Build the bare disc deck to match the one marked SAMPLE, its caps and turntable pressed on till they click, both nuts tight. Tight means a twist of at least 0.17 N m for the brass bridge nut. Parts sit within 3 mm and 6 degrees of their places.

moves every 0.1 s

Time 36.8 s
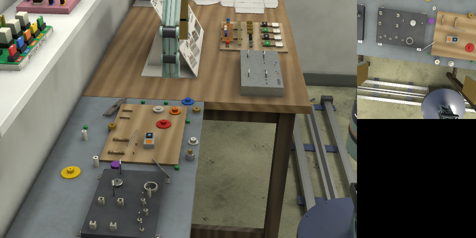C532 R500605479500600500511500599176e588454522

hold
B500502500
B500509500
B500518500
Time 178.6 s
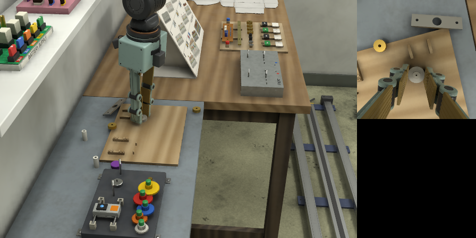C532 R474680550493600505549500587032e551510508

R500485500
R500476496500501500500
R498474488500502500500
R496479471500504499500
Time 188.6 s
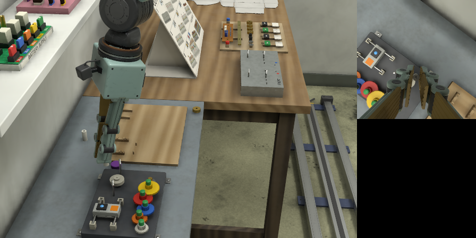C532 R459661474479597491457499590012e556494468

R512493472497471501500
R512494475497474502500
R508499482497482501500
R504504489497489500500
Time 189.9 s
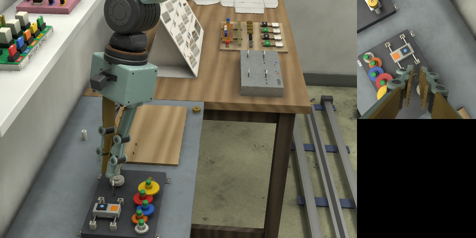C532 R463662464482596481428500570012e557493467

R500505500
R500505501
R500505501
R500505500
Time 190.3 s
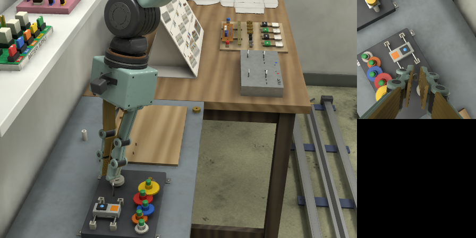C532 R463665464482596481428500570012e556494468

R500505500
R500506500
R500505500
R500506500
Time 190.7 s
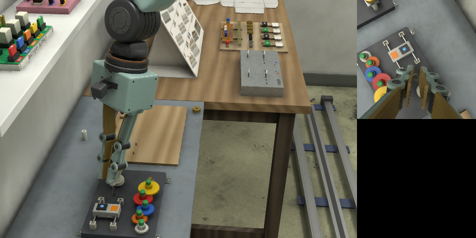C532 R463667464482596481428500570012e555495468

R500506500
R500506500
R500505500
R500505500
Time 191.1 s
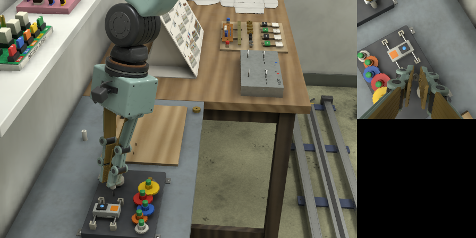C532 R463669464482596481428500570012e553496468

R500505500
R500505500
R500505500
R500505500
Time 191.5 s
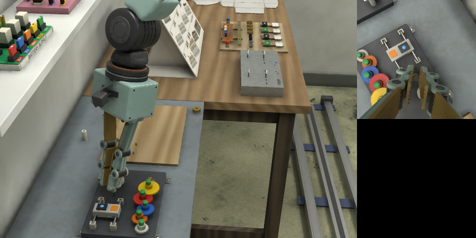C532 R463672464482596481428500570012e552498469

R500505500
R500505500
R500506500
R500506500
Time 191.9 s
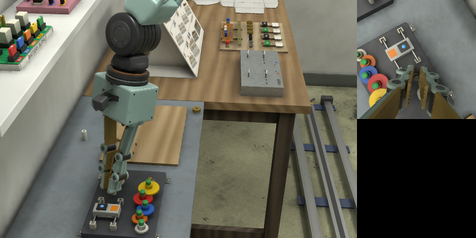C532 R463674464482596481428500570012e550499469

R500506500
R500504500
hold
hold
hold
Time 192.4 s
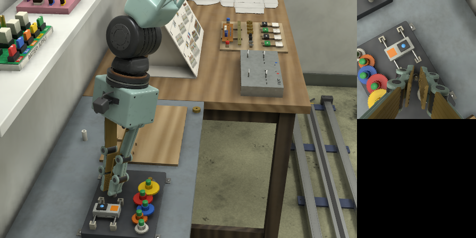C532 R463675464481596481428500570012e549500469

R499500500500500500510
R499500500500500500509
R500500500
hold
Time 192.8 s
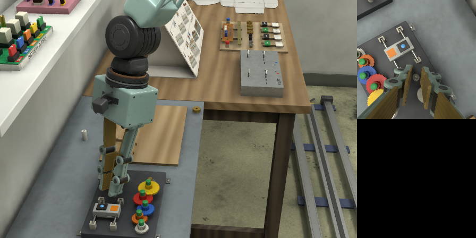C532 R463675464482596481428500570021e549500469

R500498500
R500493500
R500485501
R499474503
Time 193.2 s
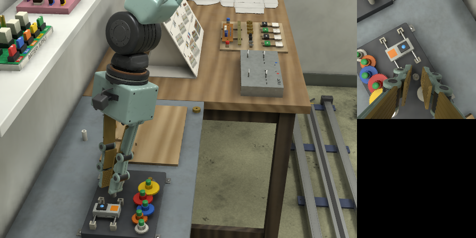C532 R463672464481596481428500570021e551498469

R498471509500502500500
R494481524500506501500
R490496539499509502503
R487503551498511503503
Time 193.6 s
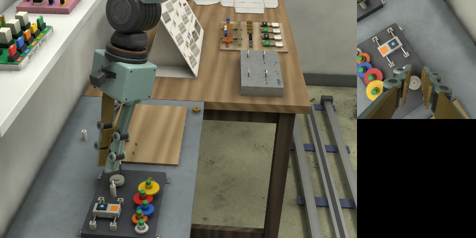C532 R461664471479596482432499574021e556495473

R487504556498513504503
R486506559499513504500
R486506558499513504500
R485505559499514504500
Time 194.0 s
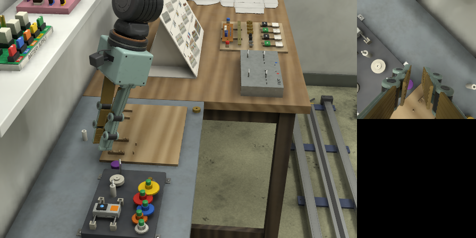C532 R455666495472594483447499585024e554499486

R486506558499514505500
R485506558499513505500
R487505554499512505500
R489505542499510504500
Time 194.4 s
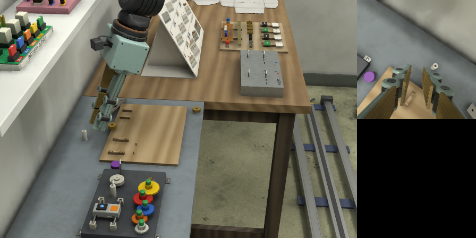C532 R449668520464592485464501593024e553505500

R492504527500507503500
R491506512501504502500
R491508502
R493507498
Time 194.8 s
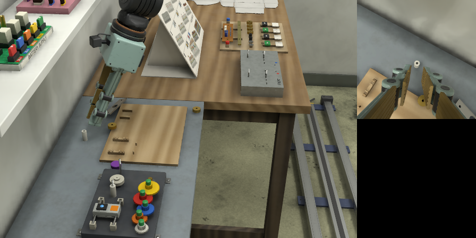C532 R445671530460591487472502596024e551508504

R496504498
hold
hold
hold
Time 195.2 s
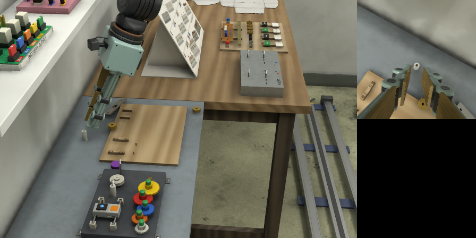C532 R444672530460591488472500596024e550509504

hold
R498502499
R496504499
R493508498
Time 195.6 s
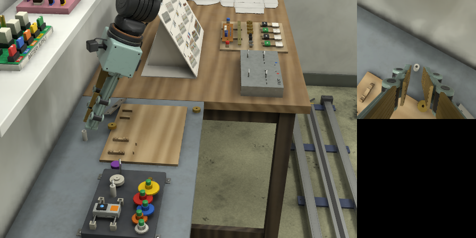C532 R443673529460591488472500596024e549509504

R490510497
R489512496
R490511496
R492508497
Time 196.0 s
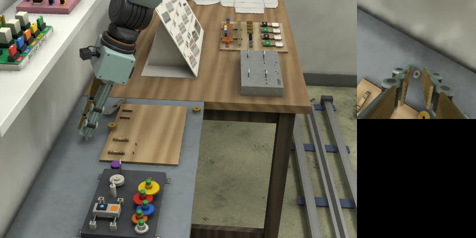C532 R438678528460591488472501596024e545514504

R494505499
hold
hold
R500500500
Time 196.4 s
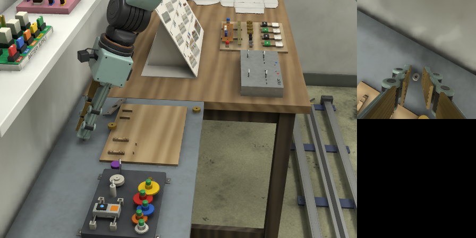C532 R437679528460591488472500596024e543515504

hold
hold
R500500500500500501476
hold
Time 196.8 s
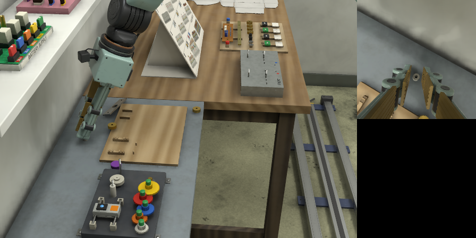C532 R437679527459590488472500596020e543515504

hold
hold
hold
hold
R505495501
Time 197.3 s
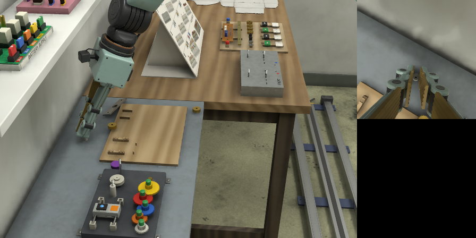C532 R437679528459590488472500596012e543515504

R511489503
R520479506
R526475506500499499500
R525475500500496498500
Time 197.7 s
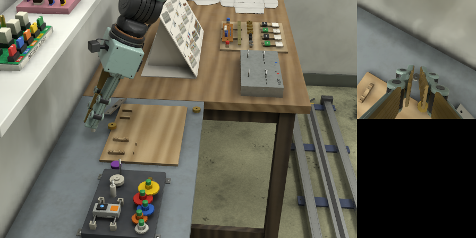C532 R443673529458590488472499596012e551508503

R520482490501492497500
R517489475501485496500
R517491461501478496500
R518492451500472496500
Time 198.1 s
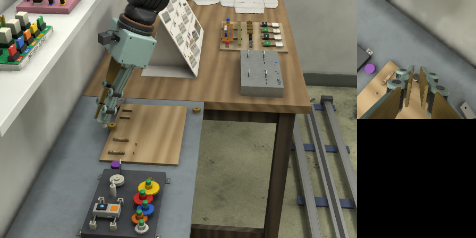C532 R453665520464592483453498588012e557501499

R519492445499469497500
R520490444498468498500
R519490446497468499500
R517492452495471499500
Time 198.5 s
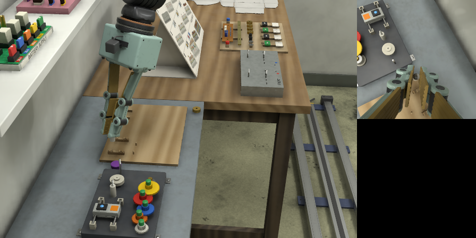C532 R461660497476592470419498559012e558498491

R515494459495476500500
R510499473495484500500
R505504486496492500500
R501507495497496500500
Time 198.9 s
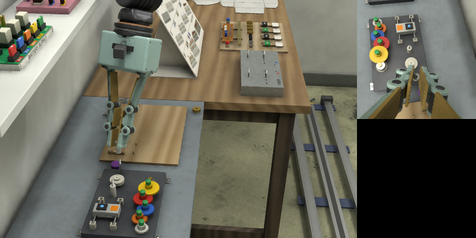C532 R466659486483591462408499539012e556498488

R501506498499498500500
R500504499
R500502499
hold
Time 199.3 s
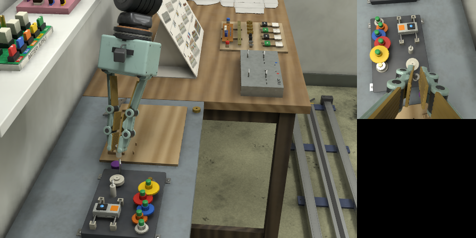C532 R466661485484590460407500536012e555499489

hold
hold
R500502500
R501504500
R501505500
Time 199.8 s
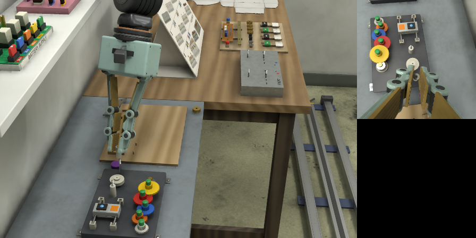C532 R466662485485590460407500536012e555500489

R500505500
R499505500
R500506500
R500505500
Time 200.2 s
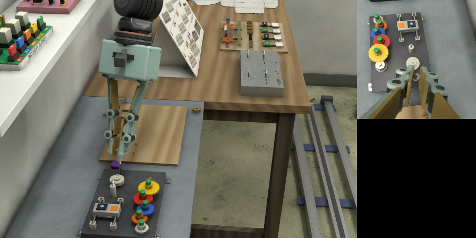C532 R466664485485590460407500536012e553501490

R500506500
R500505500
R500505500
R500505500
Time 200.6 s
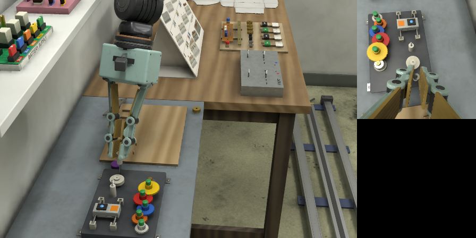C532 R466667485484590460407500536012e552502490

R500506500
R500506500
R500505500
R500505500
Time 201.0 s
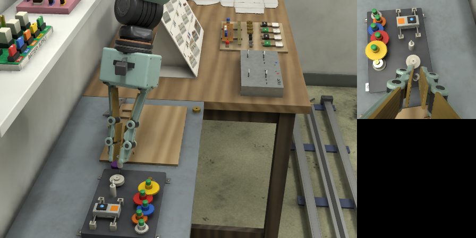C532 R466669485485590460407500536012e551503491

R500505500
R500506500
R500505500
R500505500
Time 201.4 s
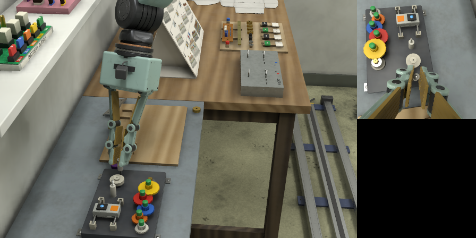C532 R466672485484590460407500536012e550504491

R500505500
R500506500
R500506500
R500506500
